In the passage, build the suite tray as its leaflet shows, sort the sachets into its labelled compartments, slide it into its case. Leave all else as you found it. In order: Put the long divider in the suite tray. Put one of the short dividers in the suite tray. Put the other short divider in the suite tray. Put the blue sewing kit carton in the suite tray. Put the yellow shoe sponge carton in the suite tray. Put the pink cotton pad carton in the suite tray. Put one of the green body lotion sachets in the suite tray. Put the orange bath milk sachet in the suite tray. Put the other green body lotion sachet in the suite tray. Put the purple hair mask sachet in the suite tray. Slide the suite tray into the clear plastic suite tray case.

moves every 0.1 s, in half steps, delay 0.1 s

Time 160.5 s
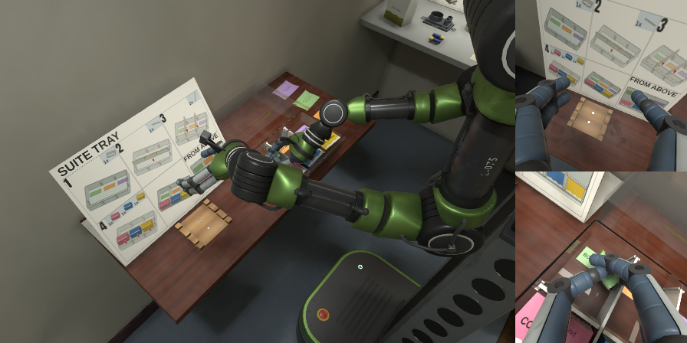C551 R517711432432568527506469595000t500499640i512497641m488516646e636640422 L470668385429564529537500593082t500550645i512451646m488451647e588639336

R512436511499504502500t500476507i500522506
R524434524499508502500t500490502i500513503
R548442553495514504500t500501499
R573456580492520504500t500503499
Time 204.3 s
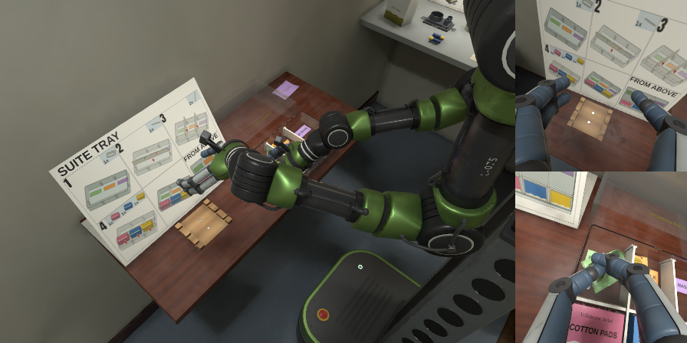C551 R516709427446568549538469587000t500502642i512496644m488514649e636639420 L470668385429564529537500593082t500550645i512451646m488451647e588639336

hold
hold
hold
hold
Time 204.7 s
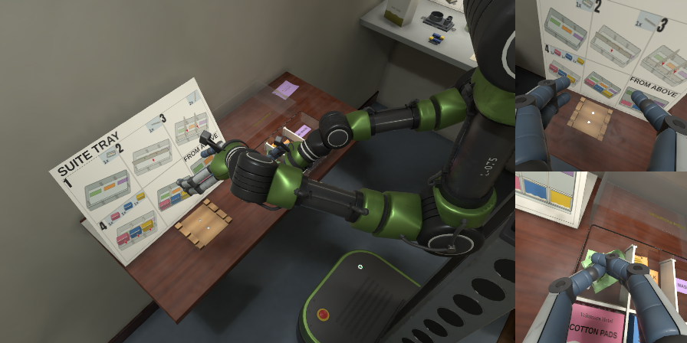C551 R516709427446568549538469587000t500502642i512496644m488513649e636639420 L470668385429564529537500593082t500550645i512451646m488451647e588639336

hold
hold
hold
hold
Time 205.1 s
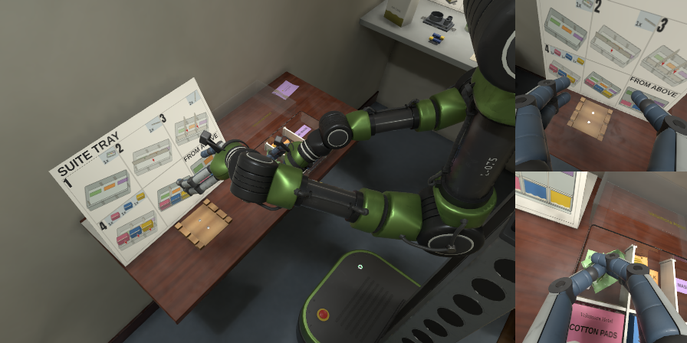C551 R516709427446568549538469587000t500502642i512496644m488513649e636639420 L470668385429564529537500593082t500550645i512451646m488451647e588639336

Ri500485491
R503500500t500512492i500494495m500479489
Rt500493500i500510501m500494495
R503496500t500480503i500516502m500504498
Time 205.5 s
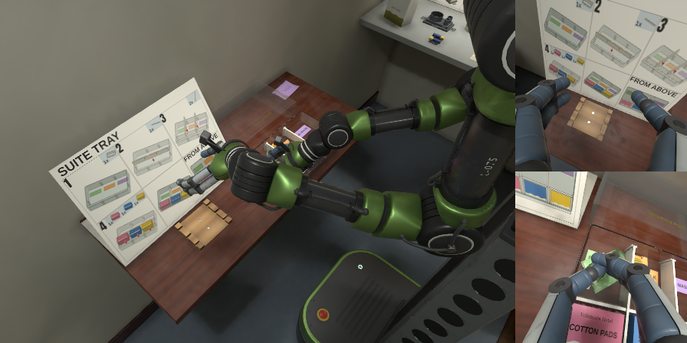C551 R516709427446568549538469587000t500501642i512498643m488514648e636639420 L470668385429564529537500593082t500550645i512451646m488451647e588639336

R503474500t500477504i500518503m500506498
R503446502t500475505i500520504m500508499
R506422519499500502500t500485503m500505500
R510412541498502503500t500497500m500502500
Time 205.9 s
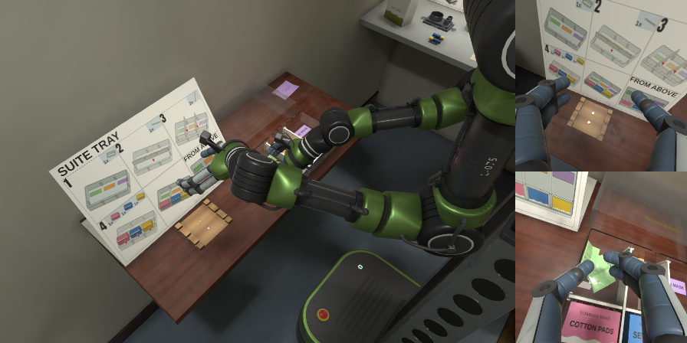C551 R516703427446568549538469587023t500477646i512516646m488519646e638640421 L470668385429564529537500593082t500550645i512451646m488451647e588639336

R519420584495504504500t500502500
R527434622494504505500m500499500
R534454653493506507500t500502500
R537468670493506507500
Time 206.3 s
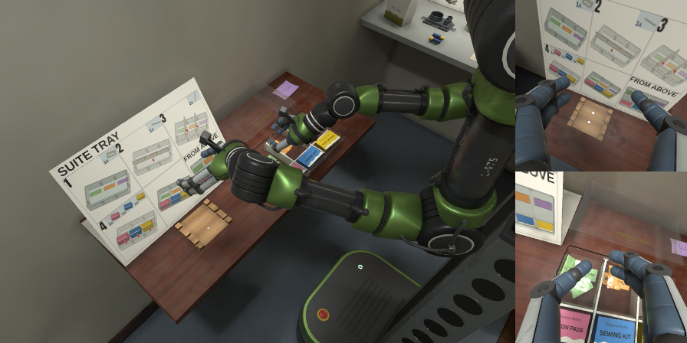C551 R520692443445569547541473587023t500479646i512519647m488519646e643640422 L470668385429564529537500593082t500550645i512451646m488451647e588639336

R540484677493506507500
R539494681494506508500
R539504681495506507500
R540512680495506507500
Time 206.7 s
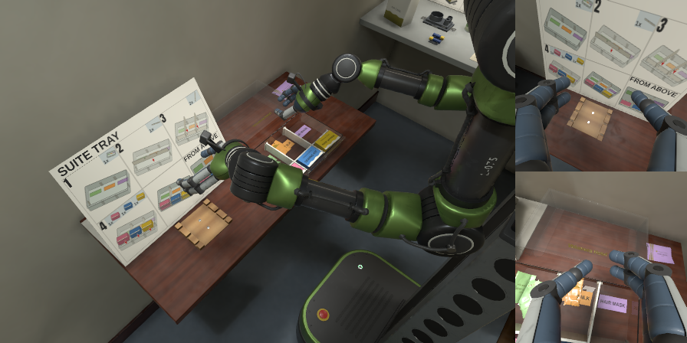C551 R525690471443569546544478587022t500480646i512519647m488519646e642640423 L470668385429564529537500593082t500550645i512451646m488451647e588639336

R540520680494508505500
R539528678493508507500
R540538677493508507500
R539548671493506507500
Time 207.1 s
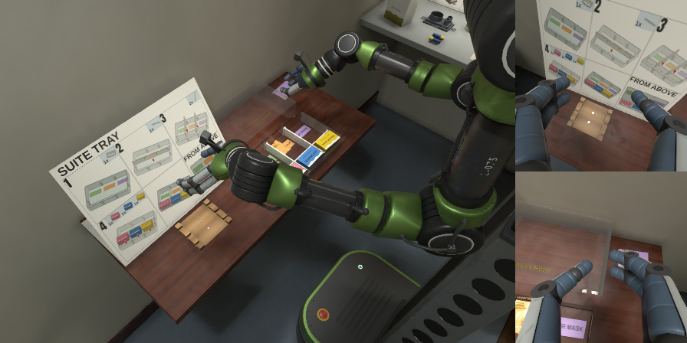C551 R531694499442568545548483586022t500480646i512519647m488519646e634639432 L470668385429564529537500593082t500550645i512451646m488451647e588639336

R536558657494506505500
R532568635494506505500
R524566598
R516560560
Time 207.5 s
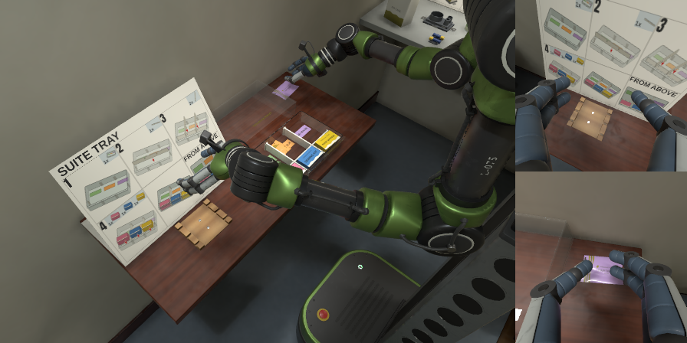C551 R536705522441568544550488586022t500480646i512519647m488519646e626634448 L470668386429564529537500593082t500550645i512451646m488451647e588639336

R509538529
R506520509
hold
hold
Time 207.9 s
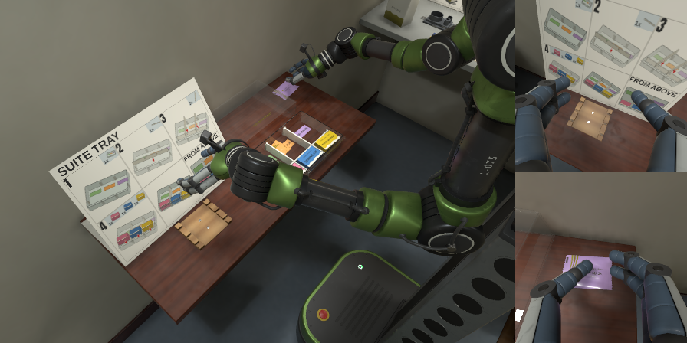C551 R537710526441568544551488585022t500480646i512519647m488519646e624632452 L471668385429564529537500593082t500550645i512451646m488451647e588639336

hold
hold
hold
R494516501t500496500i500504500m500505500
R490534503500502500500t500488500i500512500m500512500
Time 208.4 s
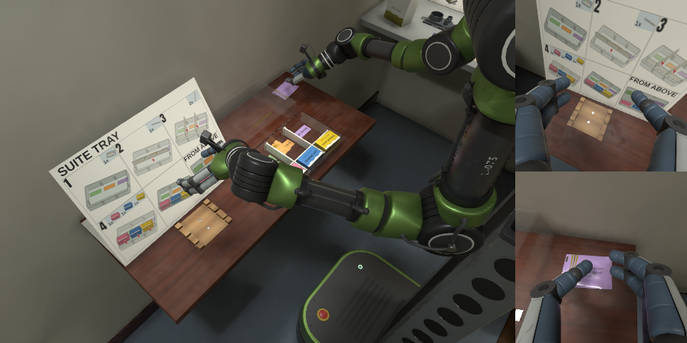C551 R537710526442568544551488585023t500479646i512520647m488519646e623632453 L471668386429564529537500593082t500550645i512451646m488451647e588639336

R490546503
R495548504
R499534502
hold
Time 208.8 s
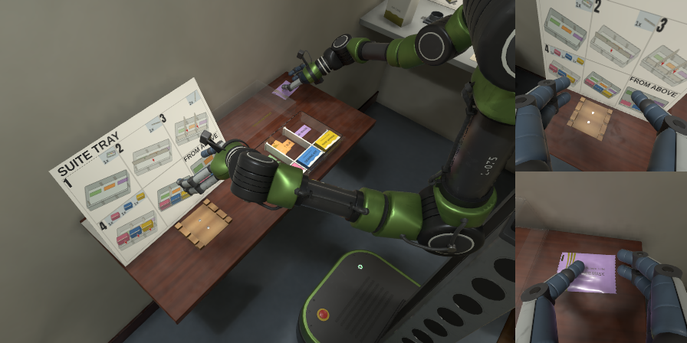C551 R535717527442568545552488585045t500468646i512530647m488530646e618627459 L470668386429564529537500593082t500550645i512451646m488451647e588639336

hold
hold
hold
hold
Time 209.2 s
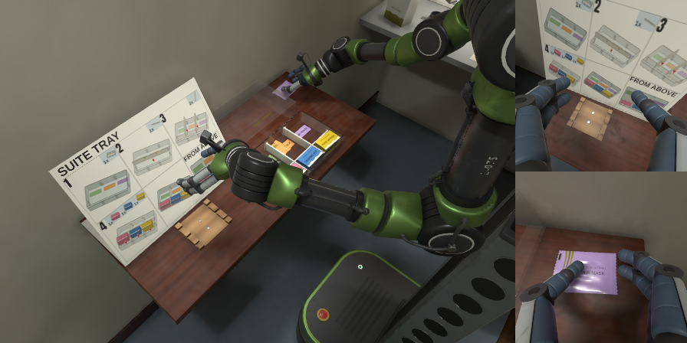C551 R535718527442568545552488585046t500468646i512531647m488531646e618627460 L471668385429564529537500593082t500550645i512451646m488451647e588639336

R501502498501498498500t500504500i500496500m500496500
R501506498t500505500i500495500
R501506498502496497500t500505500i500495500m500496500
R502504497502496497500t500505500i500495500m500496500
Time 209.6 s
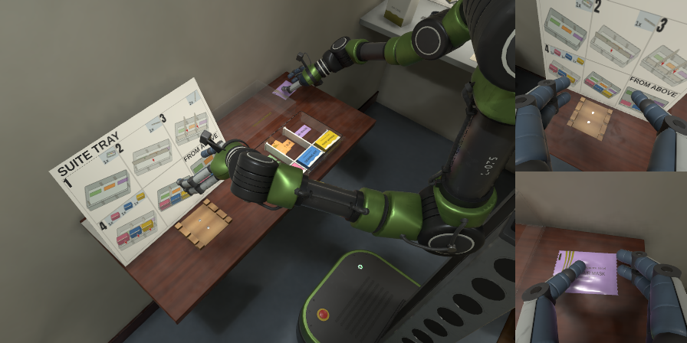C551 R535718527442568545551487585040t500471646i512527647m488529646e617626461 L471668385429564529537500593082t500550645i512451646m488451647e588639336

R502504497502494497500t500505500i500495500
R502504497503494495500t500505500i500495500m500496500
R504506498505494496500t500505500i500495500m500496500
R504506498506494495500t500505500i500495500m500496500
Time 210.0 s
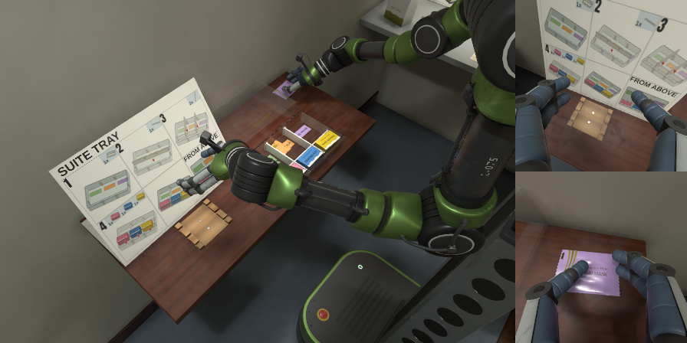C551 R535718526442568544548485586032t500475646i512522647m488526646e617626461 L470668385429564529537500593082t500550645i512451646m488451647e588639336

R506506499507494493500t500505500i500495500m500496500
R504506501509492491500t500506500i500495500m500495500
R504506501510490490500t500506500i500495500
R504506501512486489500t500506500i500495500m500495500
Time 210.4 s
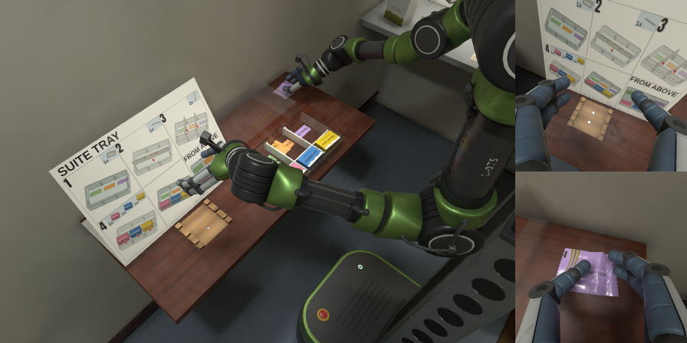C551 R535718526442568544544481588023t500479646i512516647m488521646e616626461 L470668385429564529537500593082t500550645i512451646m488451647e588639336

R504506501516482487500t500506500i500495500m500495500
R506506499521478483500t500506500i500495500
R506508499524474480500t500505500i500495500m500495500
R504508498524472480500t500505500i500495500m500495500
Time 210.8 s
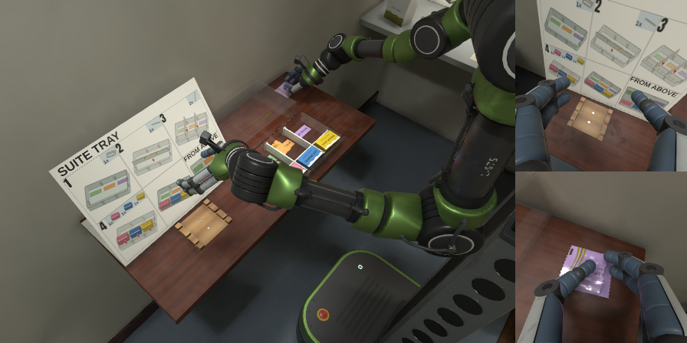C551 R535718526442568544532470590011t500486645i512511647m488517646e616626460 L470668385429564529537500593082t500550645i512451646m488451647e588639336

R504508498519478484500t500505500i500495500m500495500
Ri500495500m500495500
Rt500503501i500495500m500495500
Rt500503501i500495500m500495500
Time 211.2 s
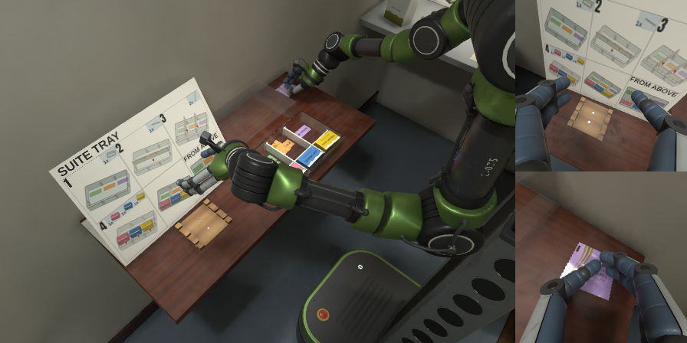C551 R535718526442568544522461589000t500492645i512505647m488513647e615626460 L470668385429564529537500593082t500550645i512451646m488451647e588639336

Rt500503501i500495500m500494500
R504500501t500504500m500493499
R503480500t500505500m500498499
R503452500t500505497i500494497m500493497
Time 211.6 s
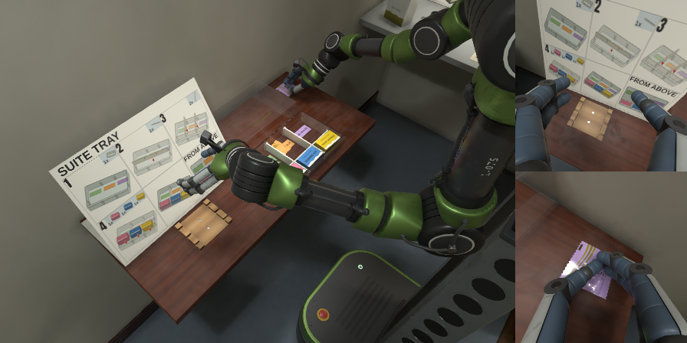C551 R535718526442569544521460589000t500494646i512503648m488511648e616627459 L471668385429564529537500593082t500550645i512451646m488451647e588639336

R501412498t500516491i500485492m500485493
R503380492t500524484i500477487m500479490
R506368463499504502500t500526482i500476485m500479489
R507370431498506503500t500524484i500477486m500482490
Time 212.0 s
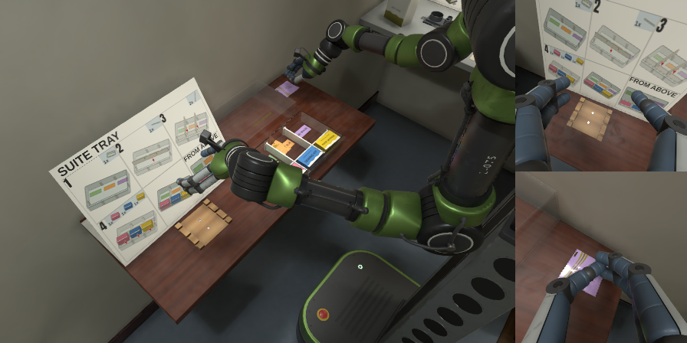C551 R535703525442569544522461589000t500500643i512499646m488503644e622632451 L470668386429564529537500593082t500550645i512451646m488451647e588639336

R507388403497508505500t500515492i500489493m500489495
R508410388497508505500t500515492i500490493m500488495
R507438400t500514492m500489495
R505460420498504503500t500508496i500494496m500494497
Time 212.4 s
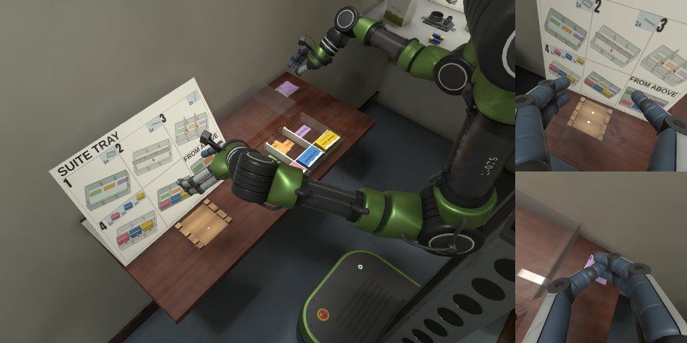C551 R536688510443569545526463589000t500501642i512499645m488503645e631637437 L471668385429564529537500593082t500550645i512451646m488451647e588639336

R503478451t500503498i500498498m500497498
R501490474499502502500t500500499i500500499m500500499
Rt500497501i500502501m500502501
Rt500496501i500502501m500502501
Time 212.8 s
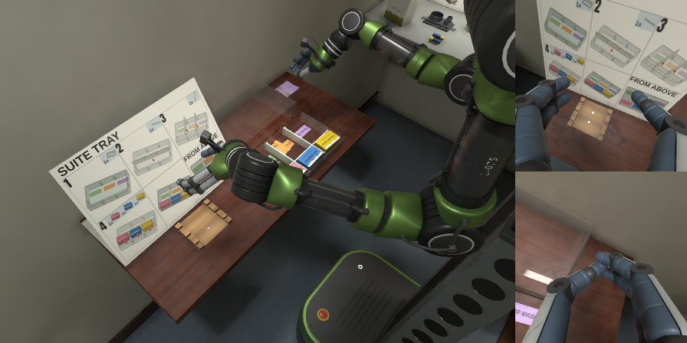C551 R536685504443569546527464589000t500499642i512501645m488505645e634638433 L470668385429564529537500593082t500550645i512451646m488451647e588639336

Ri500502501
hold
R503500502t500496501i500503501
R502514514496504502500t500488503i500511502m500509502
R503532534490510503500t500473503i500521502m500521502
